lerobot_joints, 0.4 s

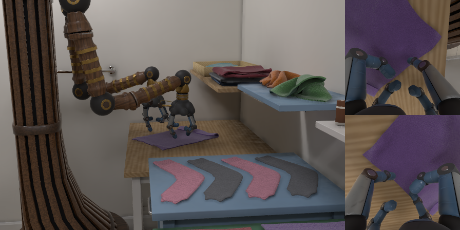R joints 7 7 -21 101 7 -107 -10, 565 -124 794, -2 7 -100, 91 42 1, 62, tips 0 -39 178, 34 0 132, 0 42 179, -34 0 133. L joints -75 -7 50 114 8 -105 52, 476 79 797, 3 -6 -100, -91 -41 0, 33, tips 0 33 188, 35 0 132, 0 -19 137, -34 0 132. Torso joints 455. Camera 46 -1943 1282, 25 95 -20, 97 -26 -1
{"right_j1.pos": 7.4, "right_j2.pos": 6.7, "right_j3.pos": -20.6, "right_j4.pos": 101.3, "right_j5.pos": 6.6, "right_j6.pos": -107.4, "right_j7.pos": -9.7, "right_grip.pos": 32, "right_thumb_x.pos": 0.0, "right_thumb_y.pos": -39.1, "right_thumb_z.pos": 177.5, "right_index_x.pos": 34.0, "right_index_y.pos": 0.2, "right_index_z.pos": 132.2, "right_middle_x.pos": -0.2, "right_middle_y.pos": 42.3, "right_middle_z.pos": 179.1, "right_ring_x.pos": -34.1, "right_ring_y.pos": -0.2, "right_ring_z.pos": 132.7, "left_j1.pos": -74.8, "left_j2.pos": -7.2, "left_j3.pos": 49.7, "left_j4.pos": 113.6, "left_j5.pos": 8.2, "left_j6.pos": -105.4, "left_j7.pos": 52.2, "left_grip.pos": 17, "left_thumb_x.pos": 0.0, "left_thumb_y.pos": 32.8, "left_thumb_z.pos": 187.6, "left_index_x.pos": 34.5, "left_index_y.pos": -0.4, "left_index_z.pos": 131.9, "left_middle_x.pos": -0.1, "left_middle_y.pos": -19.3, "left_middle_z.pos": 137.4, "left_ring_x.pos": -34.3, "left_ring_y.pos": 0.3, "left_ring_z.pos": 132.1, "t1.pos": 454.6}

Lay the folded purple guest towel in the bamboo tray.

{"right_j1.pos": 7.4, "right_j2.pos": 6.7, "right_j3.pos": -20.6, "right_j4.pos": 101.3, "right_j5.pos": 6.6, "right_j6.pos": -107.4, "right_j7.pos": -9.7, "right_grip.pos": 32, "right_thumb_x.pos": 0.0, "right_thumb_y.pos": -39.4, "right_thumb_z.pos": 176.9, "right_index_x.pos": 34.4, "right_index_y.pos": 0.2, "right_index_z.pos": 132.2, "right_middle_x.pos": -0.2, "right_middle_y.pos": 41.8, "right_middle_z.pos": 179.0, "right_ring_x.pos": -34.4, "right_ring_y.pos": -0.2, "right_ring_z.pos": 132.8, "left_j1.pos": -74.8, "left_j2.pos": -7.2, "left_j3.pos": 49.7, "left_j4.pos": 113.6, "left_j5.pos": 8.2, "left_j6.pos": -105.4, "left_j7.pos": 52.2, "left_grip.pos": 25, "left_thumb_x.pos": 0.0, "left_thumb_y.pos": 52.2, "left_thumb_z.pos": 188.0, "left_index_x.pos": 34.0, "left_index_y.pos": -0.4, "left_index_z.pos": 132.4, "left_middle_x.pos": -0.1, "left_middle_y.pos": -17.4, "left_middle_z.pos": 142.7, "left_ring_x.pos": -34.5, "left_ring_y.pos": 0.3, "left_ring_z.pos": 132.0, "t1.pos": 454.6}
